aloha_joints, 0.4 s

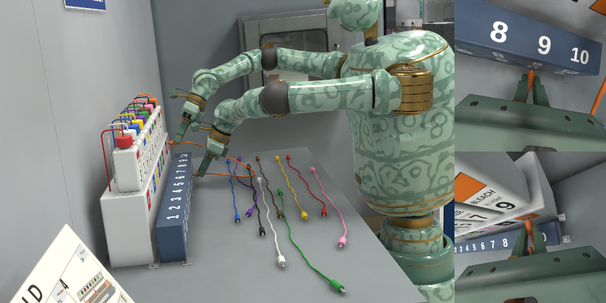R joints 118 38 -113 83 -98 50 -143, 692 -184 143, 51 31 -80, 2 -94 -35, 12. L joints 104 -12 -109 60 -129 72 -117, 624 -121 47, 50 -10 -86, -2 -99 10, 12. Torso joints 235. Base. Camera 552 1420 504, -1 -97 -25, -100 3 -9
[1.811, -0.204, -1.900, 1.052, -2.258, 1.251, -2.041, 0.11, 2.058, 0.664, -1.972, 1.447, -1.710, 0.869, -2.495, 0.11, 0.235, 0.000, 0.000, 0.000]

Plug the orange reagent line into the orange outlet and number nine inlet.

[1.803, -0.215, -1.900, 1.008, -2.251, 1.238, -2.067, 0.00, 2.046, 0.646, -1.966, 1.407, -1.698, 0.870, -2.516, 0.00, 0.235, 0.000, 0.000, 0.000]
